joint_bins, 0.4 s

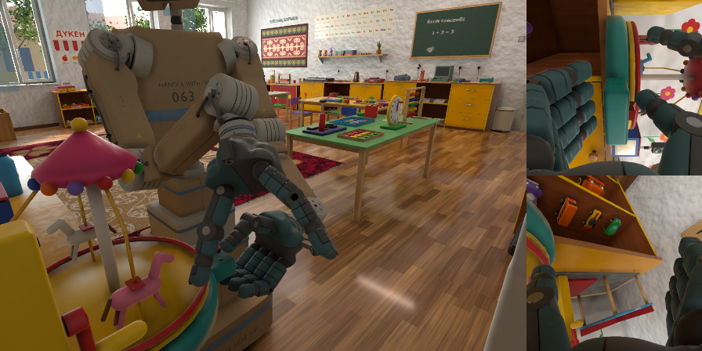R joints 42 11 92 -12 -93 -29, 725 -299 852, 59 -31 -75, 72 62 31, 156, tips 0 -96 181, 43 93 184, 14 93 184, -14 93 184, -43 93 184. L joints 48 -11 25 96 -67 65, 579 -238 735, 6 -100 0, 1 0 100, 57, tips 0 44 180, 43 -39 184, 14 -39 184, -14 -39 184, -43 -39 184. Torso joints 392. Camera 1003 -554 1107, -68 65 -34, 69 72 -2

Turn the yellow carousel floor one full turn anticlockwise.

127 127 127 127 130 128 255 128 128 128 128 128 128 128 128 128 128 128 128 128 128 128 135 127 114 134 129 120 67 128 124 128 128 134 128 128 134 128 128 134 128 128 134 128 128
